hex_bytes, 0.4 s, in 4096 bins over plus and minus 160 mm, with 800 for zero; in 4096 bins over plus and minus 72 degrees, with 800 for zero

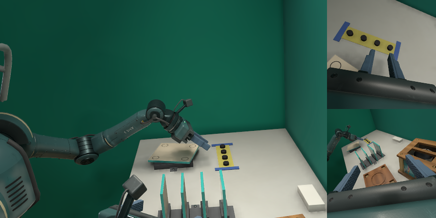R -39 393 617, 49 29 82, 85 5 -52, 110. L 83 553 1277, 74 68 4, 8 -2 -100, 32. Base. Camera 625, -3 31 95, 99 11 0

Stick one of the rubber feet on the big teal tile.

80080080080080080000087D956AF78027ED801B63800800800
